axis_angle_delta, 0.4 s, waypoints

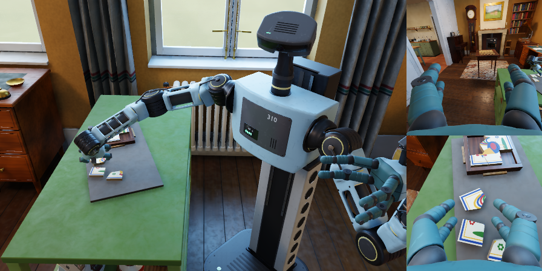R 466 -544 847, -34 -59 -73, -88 47 2, 66, tips 19 -41 131, 19 41 131, -19 41 131, -19 -41 131. L 361 372 1241, 85 -52 -7, -52 -85 -7, 112, tips 19 66 131, 19 -66 131, -19 -66 131, -19 66 131. Base. Camera 872 533 1644, -57 -62 -54, -75 67 2

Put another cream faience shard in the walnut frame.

right position: 1.8 2.3 -1.7; rotation: -0.82 0.02 -0.57 3.0; gripper: 6.6; thumb: 0.0 0.0 0.0; index: 0.0 0.0 0.0; middle: 0.0 0.0 0.0; ring: 0.0 0.0 0.0
left position: -0.1 0.0 0.0; rotation: 0.09 -0.65 -0.75 0.1
base: 0.0 0.0 0.0
